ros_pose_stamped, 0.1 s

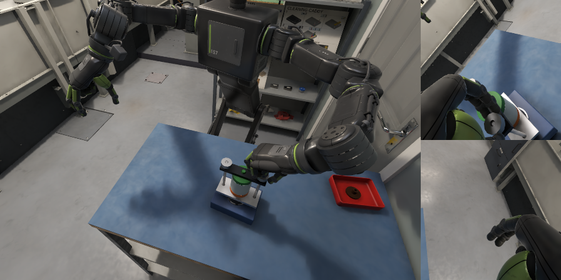R 619 -104 269, -1 0 -100, 92 -40 -1, 75, tips 15 2 125, 24 92 126, 6 91 126, -10 40 66, -22 39 59. L 512 379 202, 0 0 -100, 7 100 0, 25, tips 14 -26 124, 24 -66 126, 6 -67 125, -10 -43 56, -22 -42 51. Base. Camera 828 417 639, -57 -37 -74, -56 83 2
right_pose: {position: {x: 0.6191, y: -0.1040, z: 0.2693}, orientation: {x: -0.837, y: -0.547, z: 0.005, w: 0.003}}
right_gripper: {position: 0.0748}
right_thumb: {thumb_x: 0.0145, thumb_y: 0.0016, thumb_z: 0.1245}
right_index: {index_x: 0.0237, index_y: 0.0916, index_z: 0.1257}
right_middle: {middle_x: 0.0060, middle_y: 0.0914, middle_z: 0.1255}
right_ring: {ring_x: -0.0097, ring_y: 0.0400, ring_z: 0.0661}
right_little: {little_x: -0.0216, little_y: 0.0394, little_z: 0.0591}
left_pose: {position: {x: 0.5120, y: 0.3793, z: 0.2023}, orientation: {x: -0.034, y: -0.999, z: 0.002, w: 0.001}}
left_gripper: {position: 0.0255}
left_thumb: {thumb_x: 0.0138, thumb_y: -0.0262, thumb_z: 0.1240}
left_index: {index_x: 0.0245, index_y: -0.0659, index_z: 0.1255}
left_middle: {middle_x: 0.0062, middle_y: -0.0675, middle_z: 0.1253}
left_ring: {ring_x: -0.0100, ring_y: -0.0428, ring_z: 0.0562}
left_little: {little_x: -0.0220, little_y: -0.0416, little_z: 0.0509}
base: {forward: 0.0000, left: 0.0000, turn_left: 0.000}

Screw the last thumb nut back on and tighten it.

right_pose: {position: {x: 0.6184, y: -0.1032, z: 0.2698}, orientation: {x: -0.837, y: -0.547, z: 0.005, w: 0.002}}
right_gripper: {position: 0.0747}
right_thumb: {thumb_x: 0.0146, thumb_y: 0.0017, thumb_z: 0.1245}
right_index: {index_x: 0.0237, index_y: 0.0918, index_z: 0.1256}
right_middle: {middle_x: 0.0060, middle_y: 0.0919, middle_z: 0.1255}
right_ring: {ring_x: -0.0097, ring_y: 0.0400, ring_z: 0.0662}
right_little: {little_x: -0.0214, little_y: 0.0394, little_z: 0.0591}
left_pose: {position: {x: 0.5110, y: 0.3801, z: 0.2025}, orientation: {x: 0.198, y: -0.980, z: 0.002, w: 0.000}}
left_gripper: {position: 0.0369}
left_thumb: {thumb_x: 0.0149, thumb_y: -0.0202, thumb_z: 0.1240}
left_index: {index_x: 0.0235, index_y: -0.0740, index_z: 0.1255}
left_middle: {middle_x: 0.0062, middle_y: -0.0736, middle_z: 0.1252}
left_ring: {ring_x: -0.0100, ring_y: -0.0413, ring_z: 0.0586}
left_little: {little_x: -0.0220, little_y: -0.0406, little_z: 0.0519}
